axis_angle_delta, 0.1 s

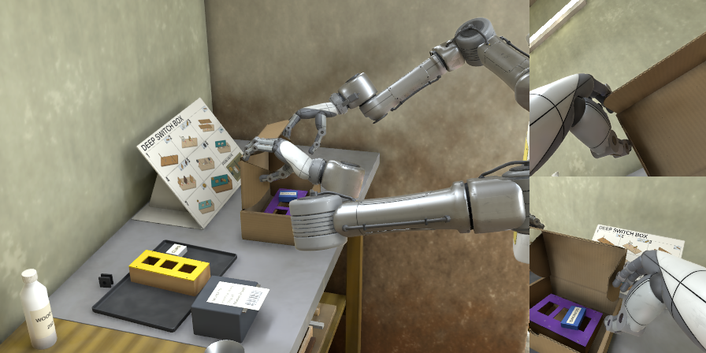R 747 -253 1062, 12 53 -84, 95 19 26, 51, tips 13 17 134, 25 85 135, 7 85 135, -12 85 131. L 755 -11 1104, 88 7 -47, -47 -8 -88, 59, tips 13 -16 134, 25 -92 136, 6 -91 135, -11 -87 131. Base. Camera 34 1345 1803, 42 -80 -43, -90 -44 -4

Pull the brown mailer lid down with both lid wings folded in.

right position: -0.3 0.1 -0.2; rotation: -0.03 -0.59 0.81 0.2; thumb: 0.0 0.0 0.0; index: 0.0 0.0 0.0; ring: 0.0 0.0 0.0
left position: -0.4 -0.2 -0.5; rotation: 0.11 -0.99 0.00 0.7; gripper: 4.6; thumb: 0.0 -0.8 -0.1; index: 0.0 0.6 0.0; middle: 0.0 0.4 0.0; ring: 0.0 0.1 0.0
base: 0.0 0.0 0.0
